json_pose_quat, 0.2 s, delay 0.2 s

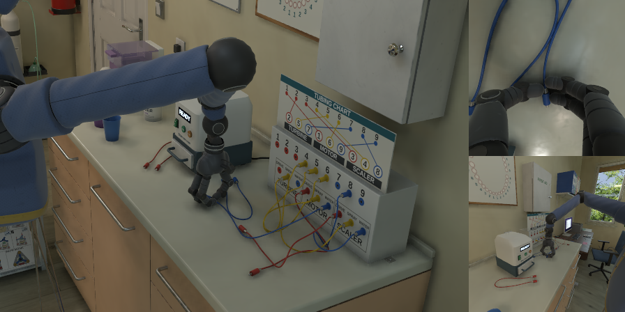R 660 -97 903, 0 0 -100, -93 -37 0, 4, tips 0 -16 159, 15 6 160, -15 15 160. Base. Camera 79 -1747 1909, 33 84 -44, 94 -34 5
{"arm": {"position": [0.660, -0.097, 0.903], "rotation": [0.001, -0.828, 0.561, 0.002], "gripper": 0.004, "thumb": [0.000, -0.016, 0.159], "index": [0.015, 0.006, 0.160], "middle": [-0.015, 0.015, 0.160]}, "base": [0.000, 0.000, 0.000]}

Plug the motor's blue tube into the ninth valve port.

{"arm": {"position": [0.660, -0.097, 0.902], "rotation": [0.002, -0.828, 0.561, 0.002], "gripper": 0.000, "thumb": [0.000, -0.002, 0.151], "index": [0.015, -0.004, 0.153], "middle": [-0.015, 0.004, 0.154]}}
